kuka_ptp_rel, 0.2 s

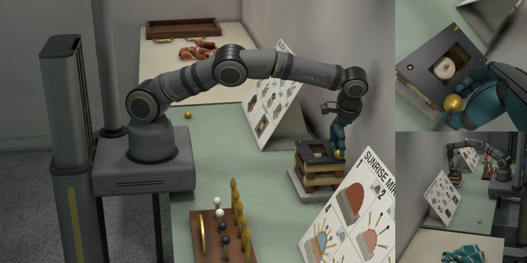R joints 25 56 22 51 -1 79 -101, 570 -103 139, -1 -34 -94, 1 94 -34, 35, tips 13 15 104, 17 62 105, 3 63 105. Torso joints 556. Base. Camera 100 -1430 836, 6 91 -42, 100 -8 -3

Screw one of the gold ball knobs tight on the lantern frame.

GRIP(28.6)
SET_thumb({thumb_x 0.3, thumb_y 5.2, thumb_z 0.0})
SET_index({index_x -0.3, index_y -4.5, index_z -0.3})
SET_middle({middle_x 0.0, middle_y -5.0, middle_z 0.0})
